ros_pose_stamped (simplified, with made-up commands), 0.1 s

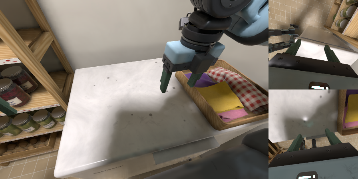R 389 -199 173, 0 1 -100, -1 -100 -1, 80. L 399 262 141, 0 1 -100, 100 -1 0, 81. Base. Camera 210 -21 397, 65 -18 -74, -26 -96 0
right_pose: {position: {x: 0.3893, y: -0.1995, z: 0.1733}, orientation: {x: -1.000, y: 0.007, z: 0.000, w: 0.007}}
right_gripper: {position: 0.0798}
left_pose: {position: {x: 0.3994, y: 0.2619, z: 0.1415}, orientation: {x: -0.709, y: -0.705, z: -0.002, w: 0.001}}
left_gripper: {position: 0.0807}
base: {forward: 0.0000, left: 0.0000, turn_left: 0.000}

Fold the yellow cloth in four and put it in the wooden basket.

right_pose: {position: {x: 0.3898, y: -0.1976, z: 0.1733}, orientation: {x: -1.000, y: 0.006, z: -0.001, w: 0.008}}
left_pose: {position: {x: 0.3993, y: 0.2619, z: 0.1415}, orientation: {x: -0.709, y: -0.706, z: -0.002, w: 0.001}}
base: {forward: 0.0000, left: -0.0002, turn_left: 0.000}
